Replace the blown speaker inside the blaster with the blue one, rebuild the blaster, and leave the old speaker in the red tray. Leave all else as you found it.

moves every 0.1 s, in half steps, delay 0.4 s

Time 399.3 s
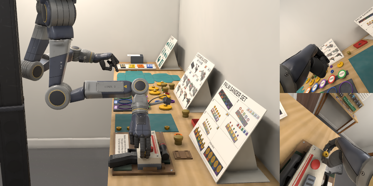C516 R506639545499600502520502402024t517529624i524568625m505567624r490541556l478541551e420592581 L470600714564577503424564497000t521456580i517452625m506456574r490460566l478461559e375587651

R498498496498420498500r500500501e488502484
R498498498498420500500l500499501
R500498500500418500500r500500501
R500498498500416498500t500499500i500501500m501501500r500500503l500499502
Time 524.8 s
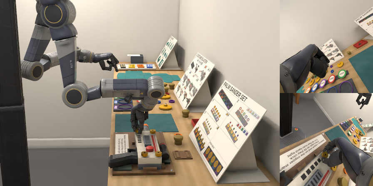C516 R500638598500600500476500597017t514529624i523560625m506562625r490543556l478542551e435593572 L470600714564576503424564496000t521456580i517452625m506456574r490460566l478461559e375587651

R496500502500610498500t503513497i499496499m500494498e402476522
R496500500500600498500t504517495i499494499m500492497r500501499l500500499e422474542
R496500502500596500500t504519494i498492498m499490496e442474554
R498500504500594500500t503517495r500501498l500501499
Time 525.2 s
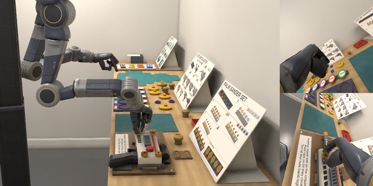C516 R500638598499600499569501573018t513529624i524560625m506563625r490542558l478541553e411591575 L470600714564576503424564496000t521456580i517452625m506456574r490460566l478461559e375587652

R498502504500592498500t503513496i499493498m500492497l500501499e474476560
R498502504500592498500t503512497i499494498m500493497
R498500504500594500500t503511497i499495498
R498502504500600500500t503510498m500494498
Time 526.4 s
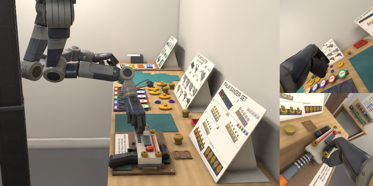C516 R501638599499600500530500405020t514530624i524563626m506566626r490543556l478542551e415577619 L470600714564577503424564496000t521456580i517452625m506456574r490460566l478461559e375587651

R500498498500396500500i500504499m500502499r500498506l501498506
R502500500500402500500r500500504l500500504
R502498500500406500500i500499500r500500503l500500502
R500498498500408500500r500500502l500500502
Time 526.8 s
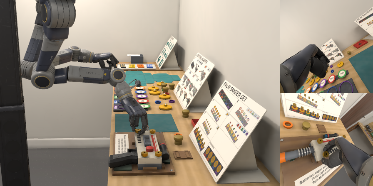C516 R500638599499600500584501446029t514525624i524570626m506570625r490542558l478541552e400583600 L470599714565576503424565496000t521456580i517452625m506456574r490460566l478461559e375587651

R498500498500408500500r500500502
R498500498502406500500r500500502
R498500500502406500500r500500502l501500502
R498500502502398502500r500500502
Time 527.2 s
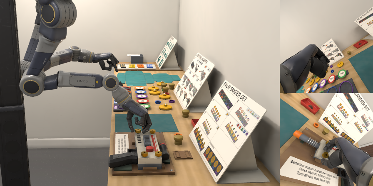C516 R501638598500600499597501524031t515524624i524570625m506570625r490541563l478540557e398586584 L470600714564576503424564496000t521456580i517452625m506456574r490460566l478461559e375587652

R496502502500388502500r500499502l501499502
R496500500500382502500t500504500i500496500m500496500
R496500500500380502500
R496500498500380502500t500499500i500496500e618498470
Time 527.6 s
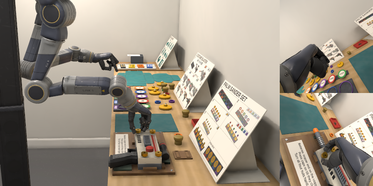C516 R501638598500600499564500577031t515524624i523570625m506570625r490541565l479540559e410591576 L470600714564576503424565496000t521456580i517452625m506456574r490460566l478461559e375587652

R494502498500382504500t500498500i500496500m500496500
R494502494500444504500i500496500m500496501
R494500498500540502500
R492500498498600502500t501506499i500499499m500500499r500500499l500500499
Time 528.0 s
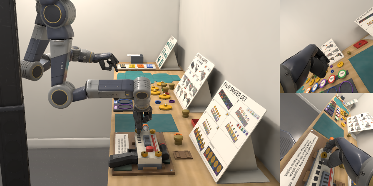C516 R501638599502600500479500598026t515525624i523566625m506567625r490540566l479539560e435593571 L470600714564576503424564496000t521456580i517452625m506456574r490460566l478461559e375587651

R494500496498618502500t501515497i499495498m500496497r500500497l500500498
R496500496500620500500t502521495i499492498m499493497l501500497
R496502500500618500500t503520494i499492498r500500497
R496500502500614500500t504518495i499491498r500500497l501501497
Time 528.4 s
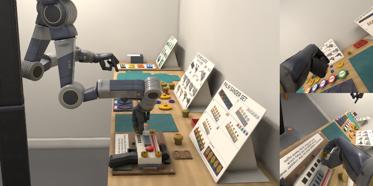C516 R501638599500600500501500600022t515526624i523563625m506563625r490540566l479539560e432593571 L470600714564576503424564496000t521456580i517452625m506456574r490460566l478461559e375587651

R496502502498606500500i499490497m500494498r500500497e412472538
R496502504498600500500r500500497l500500498
R496502504500596500500r500500497l500500498e450474552
R496502504500592498500l500500498
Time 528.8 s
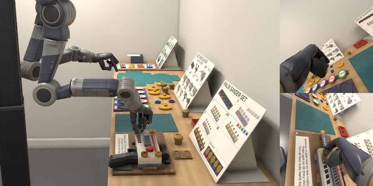C516 R500638598499600500577501564016t513530624i524562625m505561624r490540562l479539556e408591577 L470600714564576503424564496000t521456580i517452625m506456574r490460566l478461559e375587652

R496502506500592500500
R496502506498592500500t505517495r500501498l500501498e500474588
R496502506498596500500
R498504506500606500500
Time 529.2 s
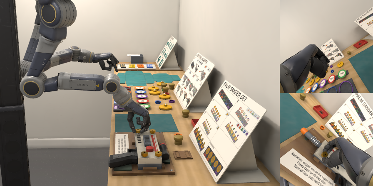C516 R500638598499600500600501506016t513530624i524561625m506561624r490540559l479540554e397585588 L470600714564576503424564496000t521456580i517452625m506456574r490460566l478461559e375587651

R498504506500616500500t504512497i498493498m500495498e568476590
R500502506498618500500t501503499i499498499m500498499
R502500504498596500500t500499500i500501500m500501500r500500501l500500501
R502502504500510500500t500497500i500502500m500502500
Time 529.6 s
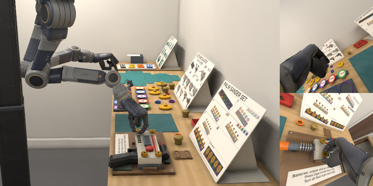C516 R500638598499600501577501437016t513531624i524561625m506561624r490541557l479541552e401579608 L470600714564576503424564496000t521456580i517452625m506456574r490460566l478461559e375587651

R500502504500424500500t501497500i501503500m500503500
R496500500500386500500t501495500i500505500m500504500
R496498498500382500500t501496500i500505500m500504500r500500503l500500502
R500496498500392500500m500505500r500500504l500500503
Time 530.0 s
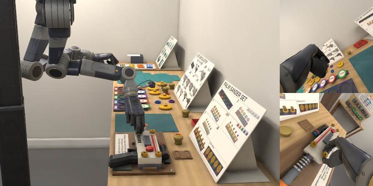C516 R500639599500600500541501409021t513529624i524564625m506565625r490541558l478541553e413576619 L471600714564577503424564496000t521456580i517452625m506456574r490460566l478461559e375587651

R502498500500402500500t502499500m500503500l500500503
R502500500500406500500t501499501l500500503
R502500500500408500500t501499501m500500501r500500502e510520434
R500500500500408502500
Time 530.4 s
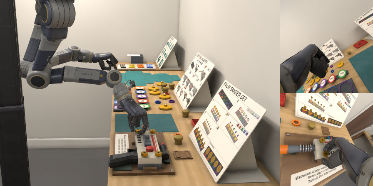C516 R500638598500600500595500470030t514525624i524570625m506570625r490540561l478541555e398583598 L470599714565576503424565496000t521456580i517452625m506456574r490460566l478461559e375587651

R496500500502404502500r500500502l500500501
R496500500502402500500r500500502
R498500500502396500500r500500503l501499502
R498500502500386502500t500502500i499499500m500498500
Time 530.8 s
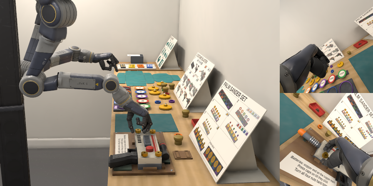C516 R501638598500600499592501539032t515524625i524570625m506570626r490540563l478541557e400587583 L470600714564576503424564496000t521456580i517452625m506456574r490460566l478461559e375587652

R496500502500382504500t500506500i499495500m500494500
R494502500500380504500
R494502498500380504500t500501500i500495500m500494500
R494502498500380504500t500502499i501500500m500499499e612488468
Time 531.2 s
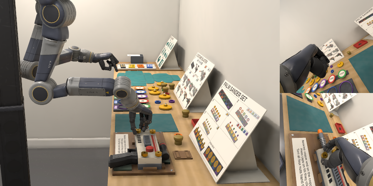C516 R501638599501600499535500594030t515524625i524570625m506569626r490540566l479540559e416592575 L470600714564576503424564496000t521456580i517452625m506456574r490460566l478461559e375587652

R494500498500412504500t500508498i500498499m500498498r500500499
R494500494498462502500t501515496i499496498m500495497r500500497l500500498
R494500498500490502500t502521494i499491498m500491497
R492500498i499492498r500500497l501500497
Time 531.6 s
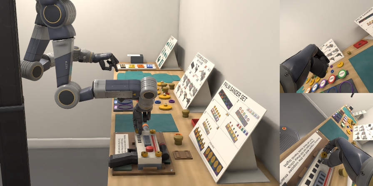C516 R501638599501600500458500591023t515526625i524565625m506563626r490540566l479540559e441592569 L470600714564576503424564496000t521456580i517452625m506456574r490460566l478461559e375587651

Ri499492498r500500497
R494500500498532502500i499491497l501500498
R494500500498580502500r499500497l500500498
R492500500500612500500t504518494r499500497l500500498
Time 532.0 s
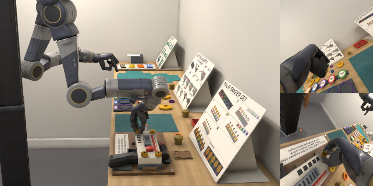C516 R501638598500600501443500582015t514531624i524563625m506559623r491540564l479540557e445591568 L470600714564576503424564496000t521456580i517452625m506456574r490460566l478461559e375587651

R492500500500620500500l500500498
R492500502500620502500t506518494i498493498r500501497l500501498
R492500504500620502500
R492500504500616500500
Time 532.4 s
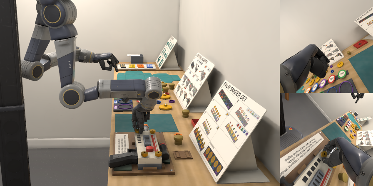C516 R501638598500600500489500599014t512531624i524562624m506558623r490540560l479540555e432593571 L470600714564577503424564497000t521456580i517452625m506456574r490460566l478461559e375587651

R492502504500608500500t508518494r500501498l500501498e410472540
R494502506500602500500e430472552
R494502508500598500500t508516495r500501499
R494502508500594498500e464472564
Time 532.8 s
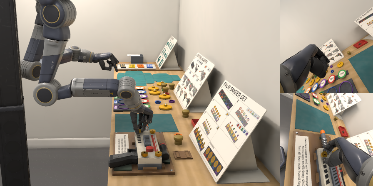C516 R501638597499600499570501571014t512532624i524562625m506559623r490541558l479541553e409591577 L470600714564576503424564497000t521456580i517452625m506456574r490460566l478461559e375587651

R496502510500592498500t508517495r499502500e482470582
R498502510502594500500e500468598
R498502510502598500500
R500502510500604500500
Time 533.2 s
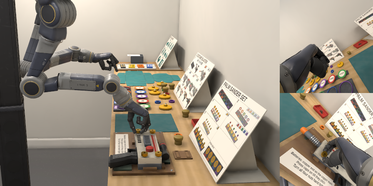C516 R500638597499600499600501497014t513532624i524563625m506559623r490542556l478542551e397585589 L470599714564576503424565497000t521456580i517452625m506456574r490460566l478461559e375587651

R502502510500612498500t506512496i499493498m500496498e564470592
R504502508500616498500t502504499i500497499m500498499e586472582
R506500506500602498500t500499500i500501500m500501500
R506500504500520498500t499497500i500501500m500502500
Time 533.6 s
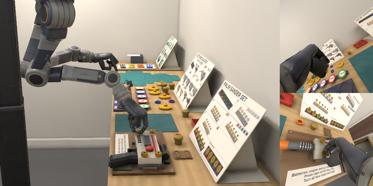C516 R499638597498600500571501430014t514533624i524564625m506559624r489543556l478542551e401578611 L470599714564576503424565496000t521456580i517452625m506456574r490460566l478461559e375587651

R504502504500432500500t500496500i500503500m500503500
R498500502502392500500t500495500i500503500m500503500
R496498500502386498500t501494500i500505500m500506500r500498504l500499504
R500498500500392498500i500505500m501507501r500499504l500499503
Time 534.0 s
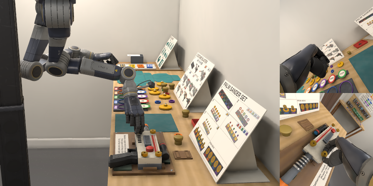C516 R500639598499600500532500405018t513531624i524566625m506562624r489543556l478542551e413574622 L470600714564577503424564496000t521456580i517452625m506456574r490460566l478461559e375587651

R504498500500400500500m501506501r500498506l501498506
R504498500500406500500i500499500m501503501r500500504l500499503
R502498500500408500500t501500501m500500501l500500503
R498498500502408500500r500500502l500500502e524522438
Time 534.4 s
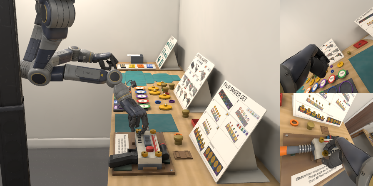C516 R499639598499600500591500458030t514525624i524571625m506568624r490542559l478541554e398581602 L470599714565576503424565496000t521456580i517452625m506456574r490460566l478461559e375587652

R498498500502406502500r500500502
R498500500500404502500
R498500502502398502500r500499501l501500501
R496502502502388502500
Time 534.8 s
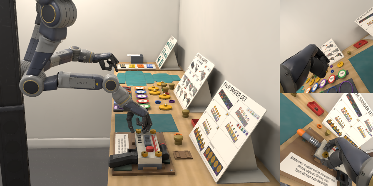C516 R500639598500600499596500527032t515524624i524570625m506571626r490542563l478540557e399587584 L470600714564576503424564496000t521456580i517452625m506456574r490460566l478461559e375587652

R496502500502382502500t500506500i500496501m500494500r500499501
R496500498500380502500
R494500498500380502500t500503500i500495500m500494500
R494502500500380504500t500503499i500498499m500499499e614490466
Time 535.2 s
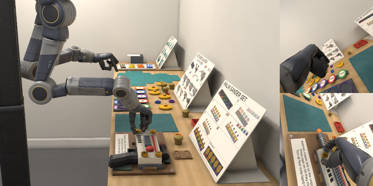C516 R501638599501600499540500592031t515524625i524570625m506570626r490541565l479539559e415592576 L470600714564576503424564496000t521456580i517452625m506456574r490460566l478461559e375587652

R494500498500426504500t500509497i499496498m500498498r500500499
R494502496498520504500t500517495i499494498m500495497r500500497l500500497
R490502498498590502500t501518494i499493498m500494497
R488500500500616502500t502518494i499493498m500494498r500500497l501500497
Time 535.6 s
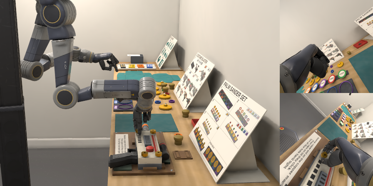C516 R501638599501600501463500593024t516526625i524565625m506564626r490540566l479539559e439593569 L470600714564576503424564497000t521456580i517452625m506456574r490460566l478461559e375587651

R488500502500620502500t505518495i499493498r500500497l501501498
R492500502500620502500t507517495i499493498l501501498
R494500504500616500500t509516495r500500497l500501498
R492502506500608500500t509516495r500501497l500500498e406472536
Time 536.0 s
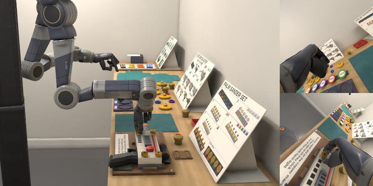C516 R501638598500600500507500600015t511531623i524563624m506559622r490540563l479540556e427594572 L470600714564576503424564497000t521456580i517452625m506456574r490460566l478461559e375587651

R492502506500602500500t509517495l500500498e426470544
R494502508500598500500t510516495m499497499r500501497l500501498e444472550
R494502510500594500500e462474558
R494502510500594500500e480474574
